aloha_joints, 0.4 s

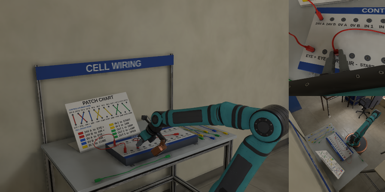R joints -8 -30 136 12 34 162, 477 82 75, 61 20 -76, 31 -95 0, 11. Camera -681 878 694, 79 -57 -24, -59 -81 -2
[-0.132, -0.521, 2.380, 0.211, 0.602, 2.825, 0.10]

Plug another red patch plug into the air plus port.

[-0.133, -0.517, 2.388, 0.211, 0.594, 2.825, 0.00]
